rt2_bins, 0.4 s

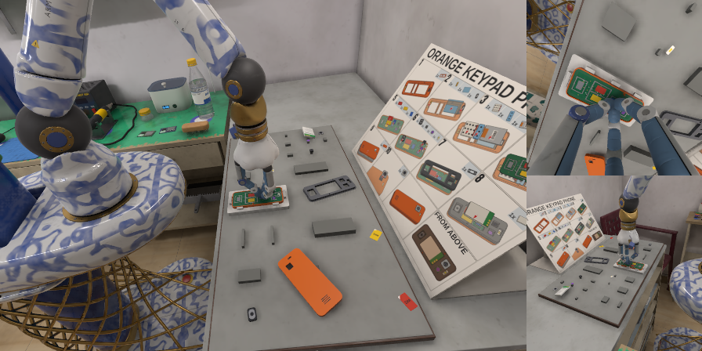R 414 -66 46, 0 0 -100, 99 -16 0, 0, tips 0 -7 148, 6 4 148, -7 4 148. Base. Camera 373 -513 453, 8 77 -63, 97 -21 -12

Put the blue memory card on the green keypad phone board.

0 128 128 128 128 128 128 245 128 120 129 136 133 129 121 132 129 128 128 128
